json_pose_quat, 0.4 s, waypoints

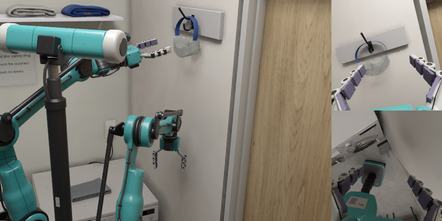R 593 -179 312, 0 0 -100, 0 -100 0, 116. L 478 -169 900, 61 -75 24, -76 -64 -8, 116. Camera -888 -539 1115, 92 24 -32, 26 -97 3
{"right": {"position": [0.593, -0.179, 0.312], "rotation": [0.000, -1.000, 0.000, 0.001], "gripper": 0.116}, "left": {"position": [0.478, -0.169, 0.900], "rotation": [0.308, 0.546, -0.289, 0.724], "gripper": 0.116}}

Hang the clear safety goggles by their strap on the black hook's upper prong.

{"done": true}
